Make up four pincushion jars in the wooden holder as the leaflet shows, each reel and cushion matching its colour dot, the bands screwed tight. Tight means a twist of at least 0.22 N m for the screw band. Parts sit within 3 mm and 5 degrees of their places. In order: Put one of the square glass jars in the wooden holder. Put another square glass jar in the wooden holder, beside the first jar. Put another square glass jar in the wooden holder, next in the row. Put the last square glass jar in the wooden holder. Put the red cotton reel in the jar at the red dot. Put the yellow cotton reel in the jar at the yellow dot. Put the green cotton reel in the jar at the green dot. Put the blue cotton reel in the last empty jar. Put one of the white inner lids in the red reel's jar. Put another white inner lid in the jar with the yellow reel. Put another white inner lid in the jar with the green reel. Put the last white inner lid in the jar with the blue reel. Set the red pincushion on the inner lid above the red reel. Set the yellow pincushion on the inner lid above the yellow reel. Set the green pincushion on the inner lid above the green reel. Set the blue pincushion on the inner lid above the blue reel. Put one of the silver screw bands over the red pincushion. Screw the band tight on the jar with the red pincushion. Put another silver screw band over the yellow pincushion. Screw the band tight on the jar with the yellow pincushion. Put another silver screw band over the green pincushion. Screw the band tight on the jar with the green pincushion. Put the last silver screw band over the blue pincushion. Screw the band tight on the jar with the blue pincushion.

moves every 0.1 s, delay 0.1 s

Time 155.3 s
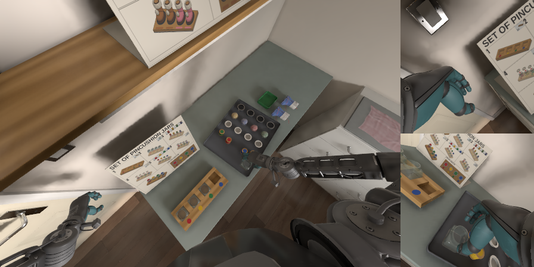C568 R573694279500600500421500561060t515509624i524584625m506585625r490540566e647573256 L392664233500600500558500418029t515475624i524431625m506431626r490460566e378537180 E481569

R500516500
R499511500
R500505500
hold
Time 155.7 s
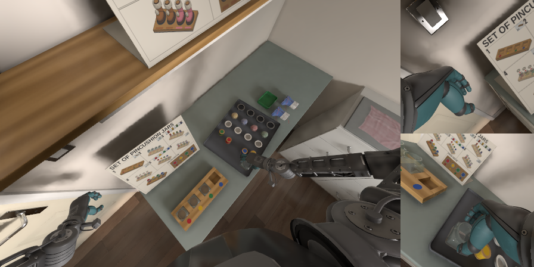C568 R573700279500600500421500561060t515509624i524584625m506585625r490540566e645578259 L392664233500600500558500418029t515475624i524431625m506431626r490460566e378537180 E481569

hold
Rt500505500i500495500m500495500
hold
Rt500505500i500495500m500495500
Rt500504500i500495500m500495500
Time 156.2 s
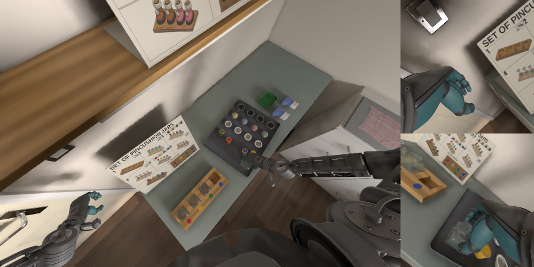C569 R573700279500600500421500561053t515512625i524580625m506581626r490540566e645578259 L392664233500600500558500418029t515475624i524431625m506431626r490460566e378537180 E481569

Rt500504500i500495500m500495500
Rt500504500i500495500m500495500
Rt500501500i500499500m500499500
Rt501511498i499495499m500495498r500500499
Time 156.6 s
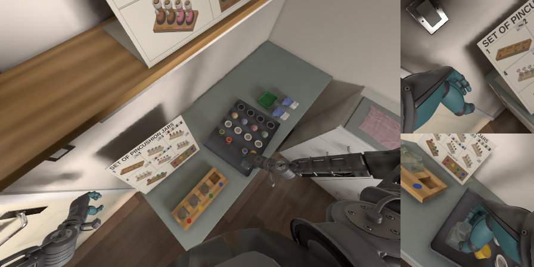C568 R573700279500600500421500561046t515515625i524576626m506576626r490540566e645578259 L392664233500600500558500418029t515475624i524431625m506431626r490460566e378537180 E481569

Rt502523496i499490498m500490497r500500497
Rt502530493i499486497m500487496
Rr500500497
Rt502529493i498484497m500485496r500500497
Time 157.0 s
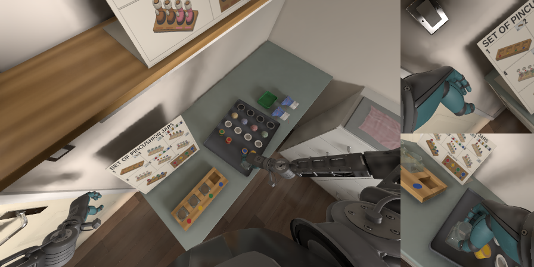C569 R573700279500600500421500561043t515517624i524575625m506575625r490540563e645578259 L392664233500600500558500418029t515475624i524431625m506431626r490460566e378537180 E481569

hold
Rr500501497
hold
hold
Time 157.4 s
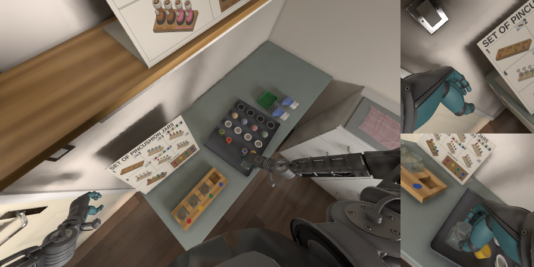C568 R573700279500600500421500561043t515517625i524575625m506575625r490541559e645578259 L392664233500600500558500418029t515475624i524431625m506431626r490460566e378537180 E481569

Rt503530492r500501497
hold
hold
R497490499t502526494i499486497m499487496r500501499
R493480497t502521496i499489498m499490497
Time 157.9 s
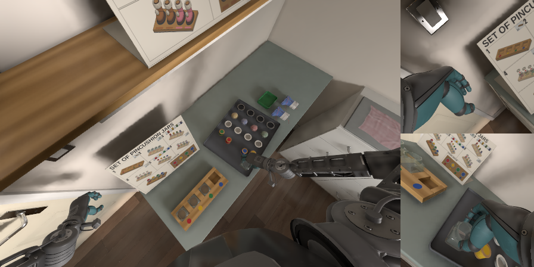C569 R573700279500600500421500561043t515517624i524575626m506575625r490542556e645578259 L392664233500600500558500418029t515475624i524431625m506431626r490460566e378537180 E481569

R482475493500501500500
R469475488500503500500t502523495i499488498m500489497
R460480484500503500500t502526494i499487497m500488496
R456488482500503500500t502529493i498485497m500486496e488521518
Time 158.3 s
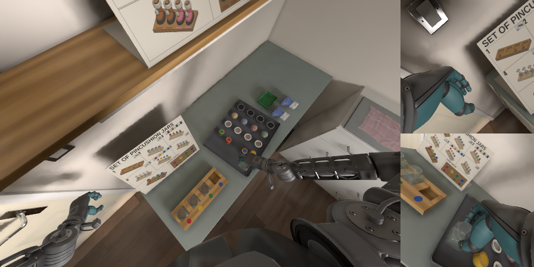C568 R566690276500600500422500563043t515517625i524575626m506575625r490543556e646575257 L392664233500600500558500418029t515475624i524431625m506431626r490460566e378537180 E481569

R454494481500503500500t502530492
R453497482500503500500
R454500481499503500500
R454501481500503500500
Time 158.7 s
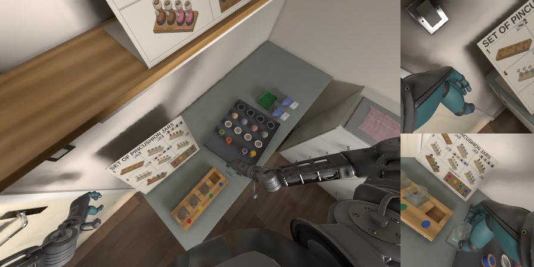C568 R546687268500600500425500567043t515517624i523575626m506575625r490543556e639587266 L392664233500600500558500418029t515475624i524431625m506431626r490460566e378537180 E481569

R458502483500503500500e466539518
R464504485e468533514
R474506490500502500500e475525508
R484506494e483517503
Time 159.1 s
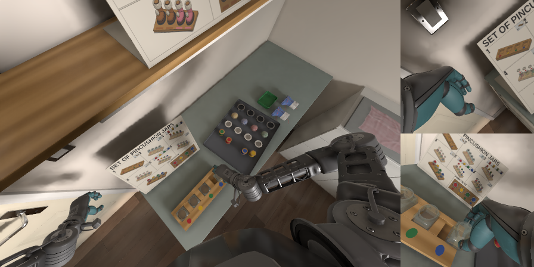C569 R528688260500600500428501570043t515517624i523575626m506575625r490543556e625604274 L392664233500600500558500418029t515475624i524431625m506431626r490460566e378537180 E481569

R493504497e492508501
Re498502500
hold
hold
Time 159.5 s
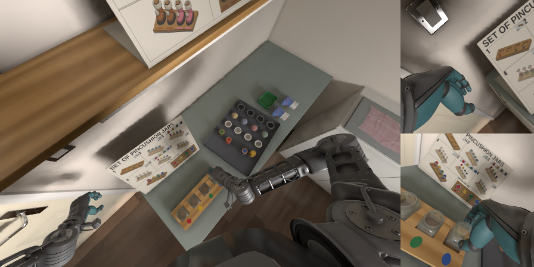C569 R524690259501600500429501571043t515517624i523575626m506575625r490543556e621609275 L392664233500600500558500418029t515475624i524431625m506431626r490460566e378537180 E481569

hold
R500501500500499501500
R501503500500498501500
R501504500500497500500t501529492i499484496
R501504501
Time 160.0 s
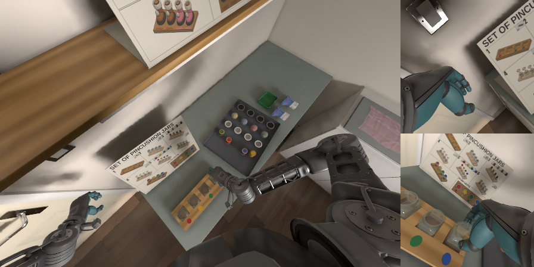C569 R524691259500600500428500569043t515517624i523575626m506575625r490543556e621608275 L392664233500600500558500418029t515475624i524431625m506431626r490460566e378537180 E481569

R500505501
R500505500
R500505499
R500505500
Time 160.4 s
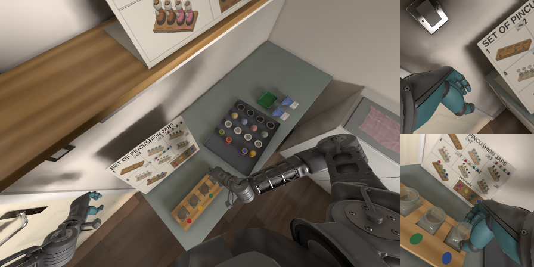C569 R524693259500600500427500568043t514517624i524575625m506575625r490543556e621609274 L392664233500600500558500418029t515475624i524431625m506431626r490460566e378537180 E481569

R500505500
R500505500
R500505500
R500505500
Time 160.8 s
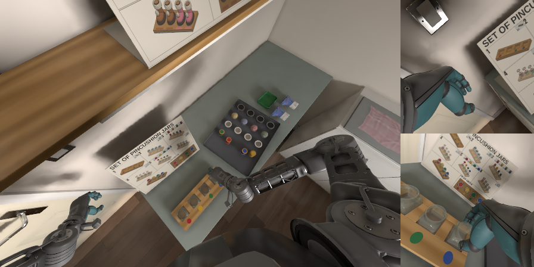C568 R524696259500600500427500568043t514517624i524575625m506575625r490543556e620610274 L392664233500600500558500418029t515475624i524431625m506431626r490460566e378537180 E481569

R500505500
R500505500
R500504500
R500500500
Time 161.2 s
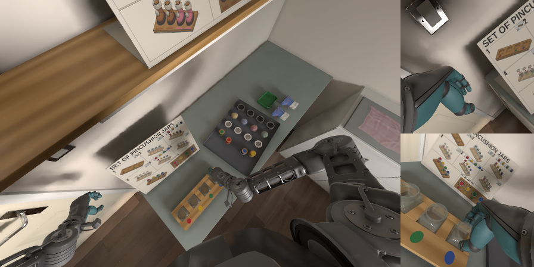C569 R524697259500600500427500568043t514517624i524574625m506574625r490543556e620610274 L392664233500600500558500418029t515475624i524431625m506431626r490460566e378537180 E481569

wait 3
Rt503530493i498485497
hold
Rt503524495i498488498m500489497
Rt501509499i500495499m500496499
Rt500499500i500501500m500501500
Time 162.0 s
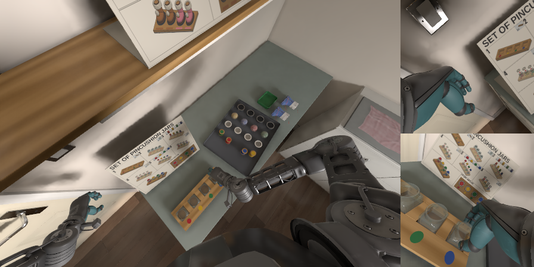C568 R524697259500600500427500568043t515516624i524575625m506574625r490543556e620610274 L392664233500600500558500418029t515475624i524431625m506431626r490460566e378537180 E481569

Rt499497500i500503500m500503500
Rt499496500i500505500m500505500
R500500500t500493500i500509500m500509500r500498504
R500498500t501495500i500506500m500507500r500497506
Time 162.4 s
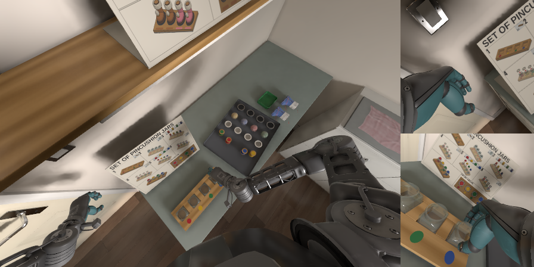C569 R524697259500600500427500568052t514512624i524579625m506579625r490543556e620610274 L392664233500600500558500418029t515475624i524431625m506431626r490460566e378537180 E481569

R500492500t501498500m500503500r500497507
R500485500r500499506
R500479500t500501500
R500476500
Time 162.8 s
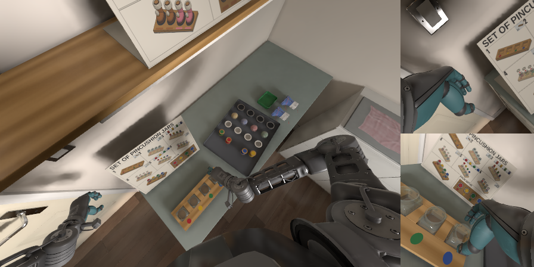C569 R524693259500600500427500568060t515509624i524584625m506584625r490540564e621609274 L392664233500600500558500418029t515475624i524431625m506431626r490460566e378537180 E481569

R500479500r500500501
R500485500
R500492500
hold
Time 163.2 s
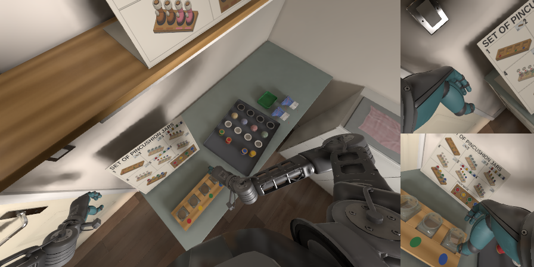C568 R524685259500600500427500568059t515509624i524584625m506584625r490540566e623606274 L392664233500600500558500418029t515475624i524431625m506431626r490460566e378537180 E481569

hold
R500500500
hold
Rt500498500i499503500m500496499
Rt500492501i497510501m499479490
Rt500485500i494515500m499465472
Rt500482498i494514499m500468456
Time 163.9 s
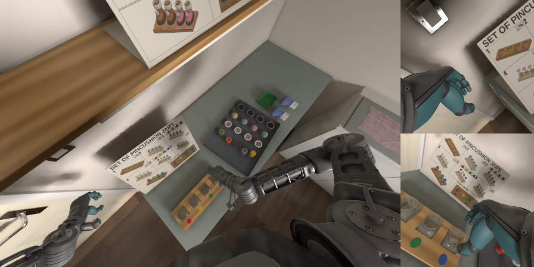C569 R524684259500600500427500568060t515506625i523588626m506576622r490540566e623606274 L392664233500600500558500418029t515475624i524431625m506431626r490460566e378537180 E481569

Rt500487498i494511498
Rm501495482
Rm501498493
Rm501500495
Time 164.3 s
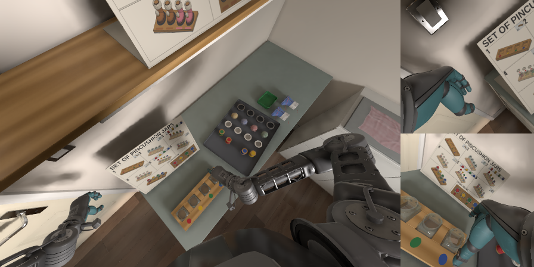C569 R524684259500600500427500568071t515488623i515604624m506544579r490540566e623606274 L392664233500600500558500418029t515475624i524431625m506431626r490460566e378537180 E481569

R501500501t500504501i500496501
R505500510t500511501i500488501
R510500523t500515501i500488500e509483503
R516499537t500513500i500492499e514475502
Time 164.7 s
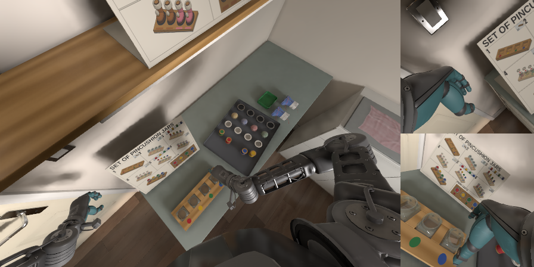C569 R525684260500600500427500568062t515493624i515597626m507544574r490540566e624605274 L392664233500600500558500418029t515475624i524431625m506431626r490460566e378537180 E481569

R520499546t500512500i500491499e518470500
R522499550500503500500t500513500i500488500
R523499551500506500500t500507500i500493500
R523500550500506500500t500502500i500497500
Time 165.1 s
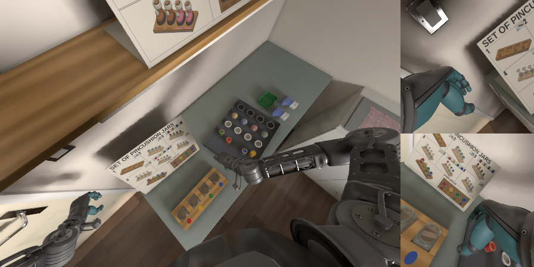C569 R533684279500600500428500569038t515510624i515583625m507544574r490540566e631593274 L392664233500600500558500418029t515475624i524431625m506431626r490460566e378537180 E481569

R523501551501506500500t500502500i500498500
R522503551501507500500t501507499i501490499m500500499r500500499
R522507550500507501500t500502500i500498500m499500500r500500501
R520514545500506500500t500507499i500494499r500501500
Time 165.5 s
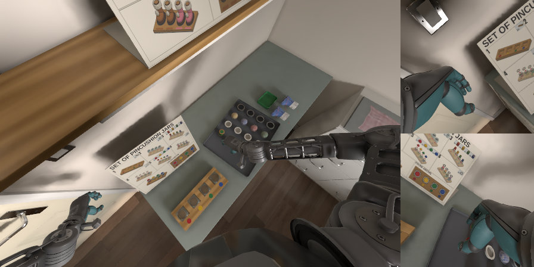C568 R543685301500600500435500576029t515516624i515576625m507544574r490540566e635587273 L392664233500600500558500418029t515475624i524431625m506431626r490460566e378537180 E481569

R518520539500506500500t500498500i500504500m500500501r500500501e493503508
R510521525500504500500
R505519512501503500500i500504501
R502513503
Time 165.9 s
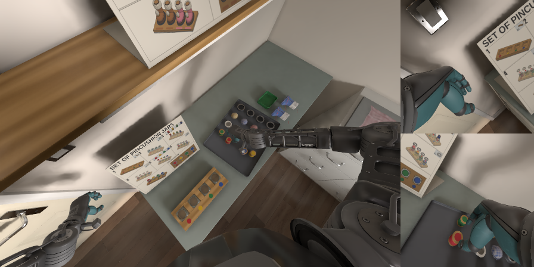C568 R550693318500600500441500581028t515517624i515576625m506544574r490540566e633587275 L392664233500600500558500418029t515475624i524431625m506431626r490460566e378537180 E481569

hold
R500500500
hold
hold
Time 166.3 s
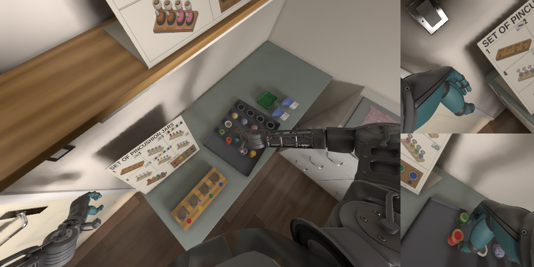C568 R551696318500600500443500582030t515516624i515578626m506544575r490540566e632589276 L392664233500600500558500418029t515475624i524431625m506431626r490460566e378537180 E481569

hold
hold
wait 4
R499507500
R499515499
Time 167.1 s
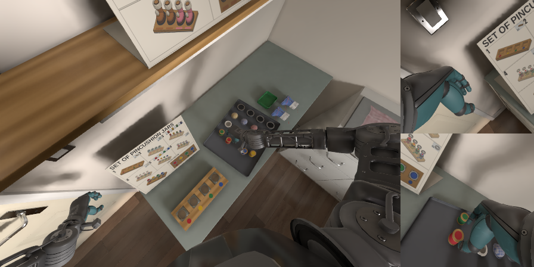C569 R551696318500600501443500582030t515516624i515578626m506544575r490540566e632589276 L392664233500600500558500418029t515475624i524431625m506431626r490460566e378537180 E481569

R498519499
R499518500
R500514500
R501510500
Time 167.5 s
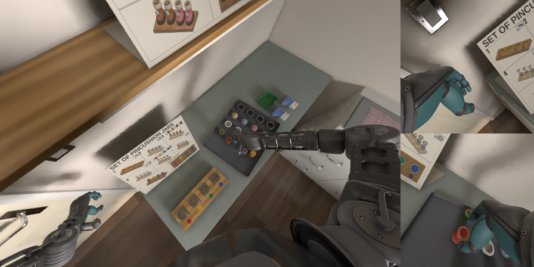C569 R550704318500600500443500582030t515516624i515578626m506544575r490540566e629594276 L392664233500600500558500418029t515475624i524431625m506431626r490460566e378537180 E481569

R500505500
hold
hold
Rt500505501i500495500
hold
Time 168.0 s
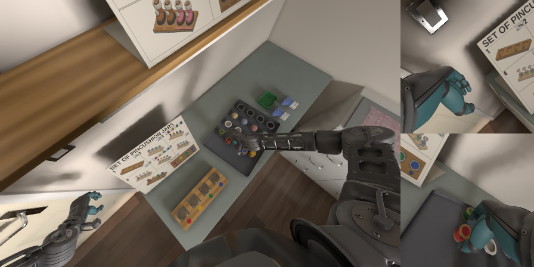C569 R550706318500600501443500582030t515516624i515578626m506544575r490540566e628596276 L392664233500600500558500418029t515475624i524431625m506431626r490460566e378537180 E481569

Rt500505500i500495500
Rt500505500i500495500
Rt500505500i500495500
Rt500504500i500494500
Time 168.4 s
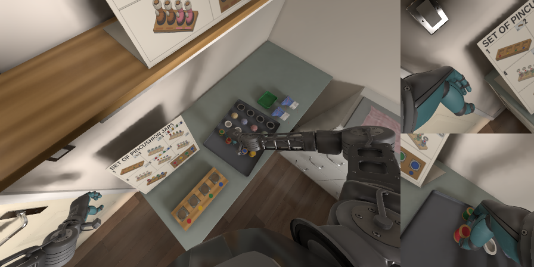C569 R550706318500600500443500582020t515522625i515571626m506544574r490540566e628596276 L392664233500600500558500418029t515475624i524431625m506431626r490460566e378537180 E481569

Rt500503499i500496499
Rt501508498i501491498m500500497r500501498
Rt501514496i502486496r500500497
Rt501515496m500500497r500500497
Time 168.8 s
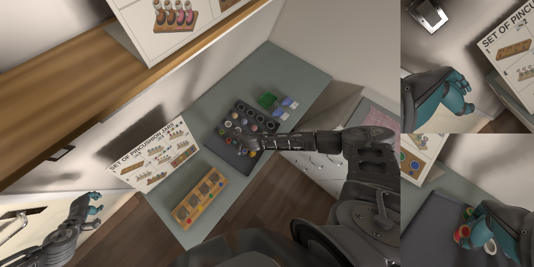C569 R550706318500600500443500582018t515523624i515569626m506544573r490541565e628596276 L392664233500600500558500418029t515475624i524431625m506431626r490460566e378537180 E481569

Rt501515496i502485496m500500497r500500497
Rm500500497r500500497
Rm500500497r500500497
Rm500500497r500501497
